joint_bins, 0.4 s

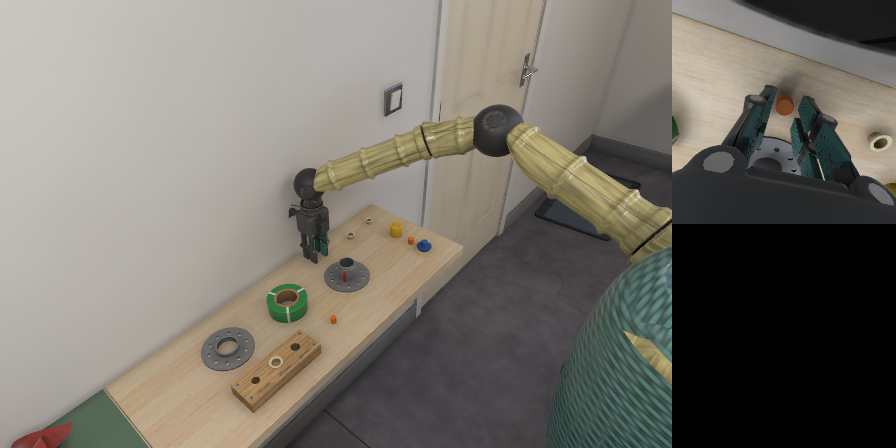R joints 108 3 48 63 -52 -66 35, 916 64 32, 0 0 -100, 15 -99 0, 30. Torso joints 604. Camera 25 653 919, 64 -48 -60, -62 -78 -4

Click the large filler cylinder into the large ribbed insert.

127 127 128 125 129 127 126 69 128
